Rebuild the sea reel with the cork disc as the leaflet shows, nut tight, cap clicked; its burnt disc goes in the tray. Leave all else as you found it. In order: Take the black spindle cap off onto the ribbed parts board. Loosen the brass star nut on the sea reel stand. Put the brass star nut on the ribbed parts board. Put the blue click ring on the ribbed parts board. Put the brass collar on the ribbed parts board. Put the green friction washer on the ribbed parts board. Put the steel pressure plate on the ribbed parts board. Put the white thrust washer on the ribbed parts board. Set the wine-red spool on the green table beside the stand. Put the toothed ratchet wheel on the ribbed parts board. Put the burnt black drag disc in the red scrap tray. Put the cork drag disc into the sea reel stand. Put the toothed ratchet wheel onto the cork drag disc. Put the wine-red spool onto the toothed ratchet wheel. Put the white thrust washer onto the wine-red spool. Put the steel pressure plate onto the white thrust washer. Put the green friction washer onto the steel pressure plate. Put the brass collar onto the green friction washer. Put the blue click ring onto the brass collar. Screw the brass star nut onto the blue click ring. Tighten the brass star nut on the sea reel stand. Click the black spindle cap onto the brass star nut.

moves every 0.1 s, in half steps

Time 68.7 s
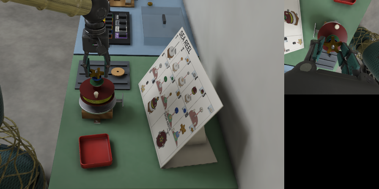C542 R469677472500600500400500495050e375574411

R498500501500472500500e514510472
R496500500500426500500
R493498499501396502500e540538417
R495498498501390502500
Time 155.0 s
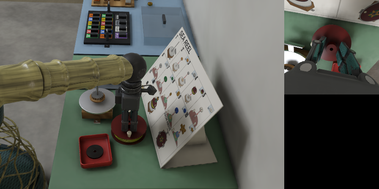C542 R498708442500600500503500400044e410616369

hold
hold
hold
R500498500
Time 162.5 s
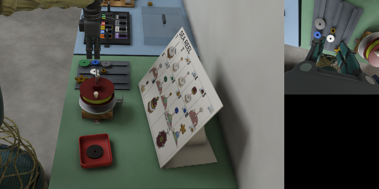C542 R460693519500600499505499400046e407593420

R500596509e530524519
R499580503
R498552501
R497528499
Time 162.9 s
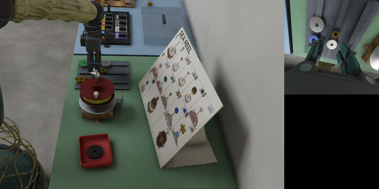C542 R460708520500600499505499400046e412597424

hold
hold
hold
hold
R500512500
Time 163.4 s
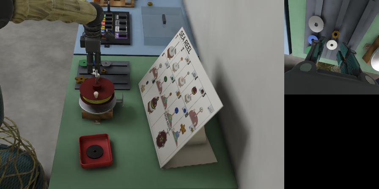C542 R460709520500600500505500400046e413597424

R501524497
R499526498
R500520500e510510498
R500512500e509508496
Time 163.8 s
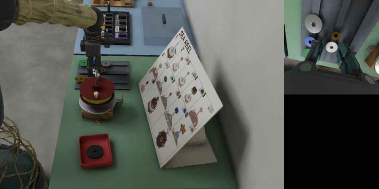C542 R460714520500600500505500400046e414599425

Re503502497
hold
R500498500500498500481
hold
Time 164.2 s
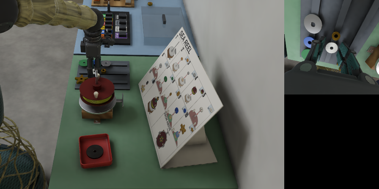C542 R460714520500600500505500400045e415599425

R500500500
hold
R498498501
R500488500500500500491
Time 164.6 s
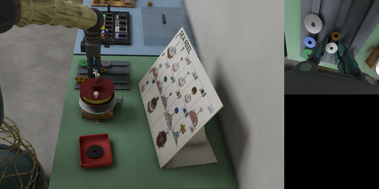C542 R460714520500600500505500400032e415599425

R500474500
R500452500
R500430500
R499412498500502500500e472478477
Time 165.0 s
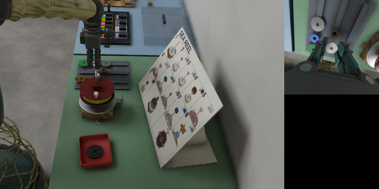C542 R460702520500600500505500400032e411596423

R501404493e473478473
R504402483e469476470
R505406472e469478465
R508410457e469482455
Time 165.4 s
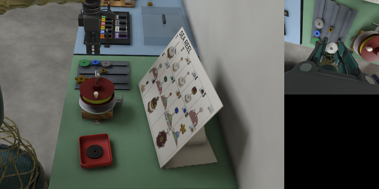C542 R461680515500600500505500400032e404591416

R512420442e470484447
R514436428500502500500e472490440
R514448417e471494434
R516462408e474500431
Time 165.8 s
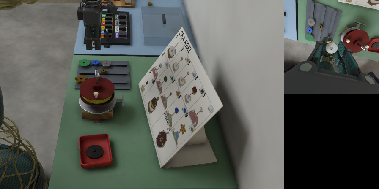C542 R464667498500600501504501400032e398588402

R518476402e478504429
R516490403e480508430
R517498405e479512433
R514508417498502501500e485514446
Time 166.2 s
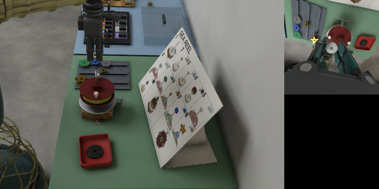C542 R467665477500600501503501400032e393590386

R511518436e491514456
R506524464
R503524488
R500514500
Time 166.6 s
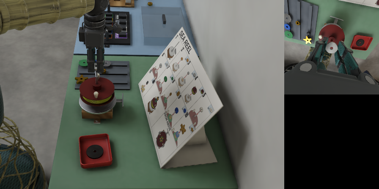C542 R469670470500600500503500400032e392593380

hold
R500500500
hold
hold
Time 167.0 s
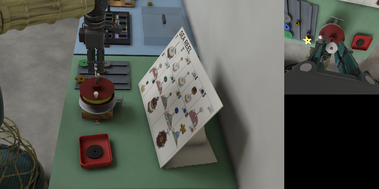C542 R469670470500600500503500400032e392592380

R500504500
R500508500
R502512499
R500514500
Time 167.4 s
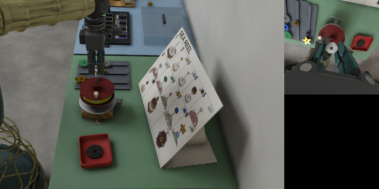C542 R469672470500600500503500400032e392593380

R498516501
R500520500
R500536500e513512494
R500550500
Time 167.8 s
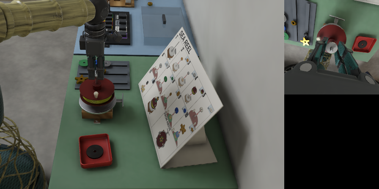C542 R469679470500600500503500400032e394594380

R500552500
R501544502
R500530500
R500518500
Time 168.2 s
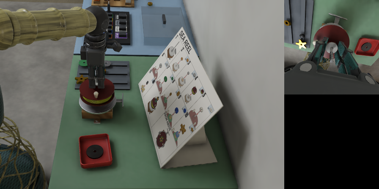C542 R469687470500600500503500400032e397596380

hold
hold
hold
R500500500500500500514
hold
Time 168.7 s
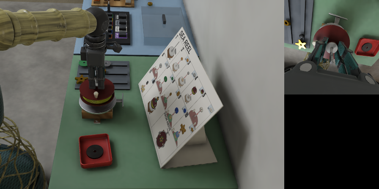C542 R469688470500600500503500400034e397596380

hold
hold
R498494501
R498482501e498500495
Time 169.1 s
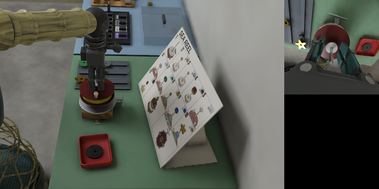C542 R469687470500600500503500400046e397596380

R500460500e491496495
R502438499e481488497
R500424504e477484503
R500418509e479482507
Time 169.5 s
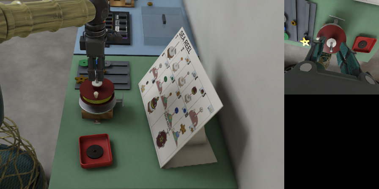C542 R469675470500600500503500400046e393594380

R501432522
R502454539
R502476565
R502492584e527492562
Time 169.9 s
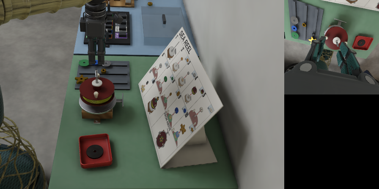C542 R469664478500600500503500400046e393590387

R503500597500498500503e533498571
R503502601e530498579
R501504602500500500503e527498582
R502506600e526502580
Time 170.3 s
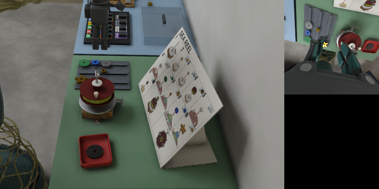C542 R470664500500600499503499400050e400589405

R502516600e528506579
R502528595502498499500e527510577
R503542591e528516573
R501556582e530522568
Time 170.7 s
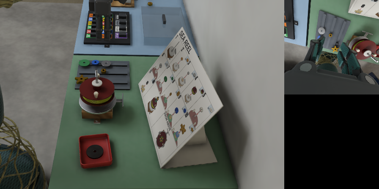C542 R470670521500600499504499400050e406592423

R501568567e529524557
R502582554e530526548
R502592539e529528537
R500596524e529530527
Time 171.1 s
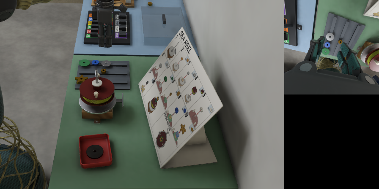C542 R471687534500600500504500400050e413598434

R499596512e528528518
R500586504502498499500e523526514
R500570500e519520509
R500546500e513514505
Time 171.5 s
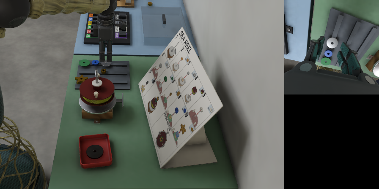C542 R471706536500600500505500400050e418604438

R500522500500500500503e506506504
R497510499e501504502
Re499500498
hold
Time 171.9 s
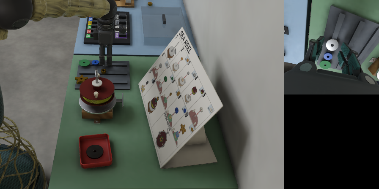C542 R471710536500600500505500400053e419605438

hold
hold
hold
R500510500
R501522497
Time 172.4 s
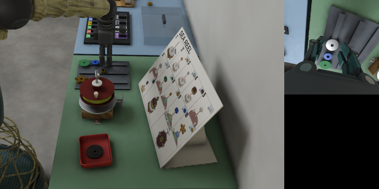C542 R471710536500600500505500400053e419605439

R501524497
R500520500
R500510500
hold
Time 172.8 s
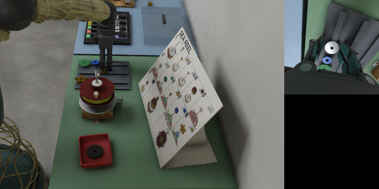C542 R471715535500600500505500400053e420606439

hold
R500500500500500500479
R500500500
hold
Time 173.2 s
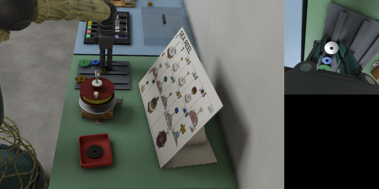C542 R471715535499600500505500400038e420606439

hold
R500492500
R500482500500500500492
R500460500e491490489
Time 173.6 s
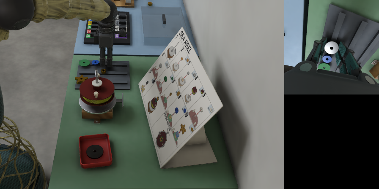C542 R471712535500600500505500400038e420605439

R498436501e485482485
R499416498e478474484
R499404494e472470482
R501400487500502500500e472470475
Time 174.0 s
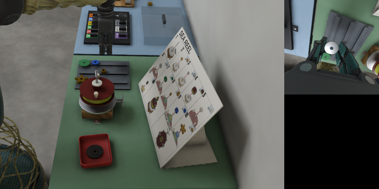C542 R471693534500600500505500400038e415600435

R500400474e470470467
R499404459e468470457
R497412444e469472448
R497428429e470474437
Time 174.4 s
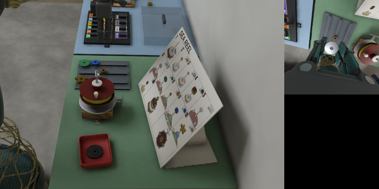C542 R470673524500600501504501400038e408593426

R498444416e470478428
R498460405500502500500e470484421
R497474399e471492419
R496486397e472496416
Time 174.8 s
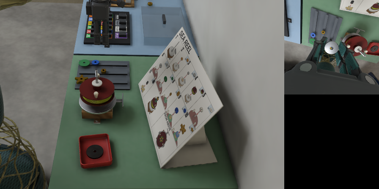C542 R470665503500600501504501400038e401590409

R496494397e473498418
R496498397498500501500e471502419
R498498396e470506421
R498504405e473508429
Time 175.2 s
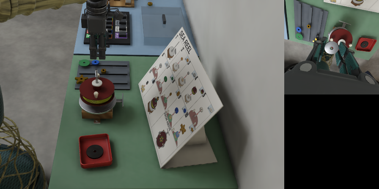C542 R469665480500600501504501400038e395590390

R498512420e478510440
R498522446e487510460
R500526474498502501500e498508481
R499522494
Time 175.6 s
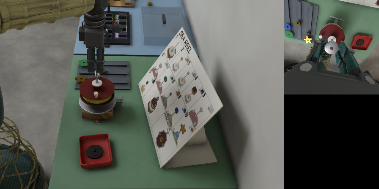C542 R469670470500600500503500400038e392592380

hold
hold
hold
R500506500
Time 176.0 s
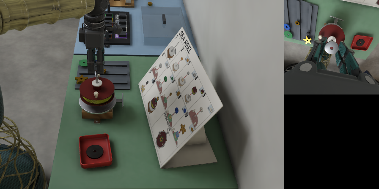C542 R469670470500600500503500400038e392593380

R500510500
R500514500
R500516500
R498526501
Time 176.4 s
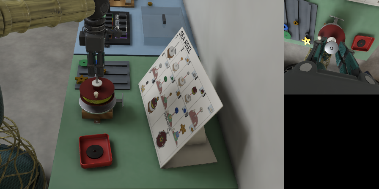C542 R469674470500600500503500400038e393593380

R499536503
R501548502e517514495
R500554500e519518494
R500544500
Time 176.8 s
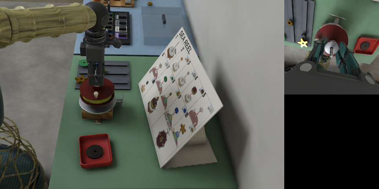C542 R469685470500600500503500400038e396596380

R498524501
R498508501
hold
hold
hold
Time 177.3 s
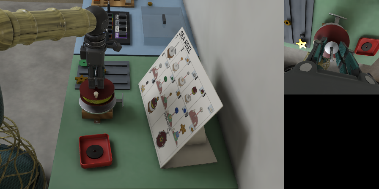C542 R468687470500600500503500400038e397596380

R500500500500500500514
hold
hold
hold
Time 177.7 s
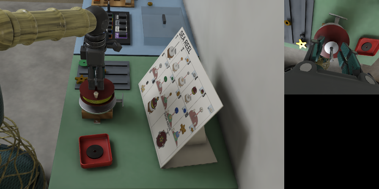C542 R469687470500600500503500400052e397596380

R501498502
R501488502
R498474501
R498448501e483488496
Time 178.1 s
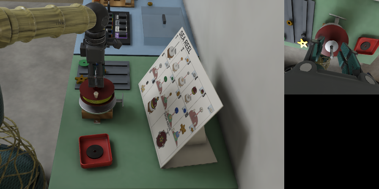C542 R468683470500600500503500400052e396595380

R499428503e479486498
R498422505e480482504
R496428515e483482512
R491448534e492482526
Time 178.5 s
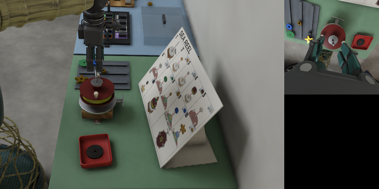C542 R468667472500600500503500400052e392592381

R483470556e499484538
R475488577500498500500e507484551
R470498590500498500503e509482561
R468500597e510482568
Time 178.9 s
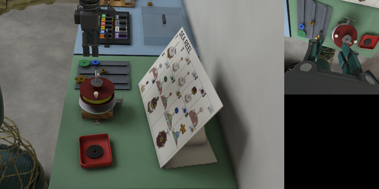C542 R462664490500600500504500400055e392588392

R468500597e511486569
R468504597e511490569
R467510595e512492571
R469522594e513494571
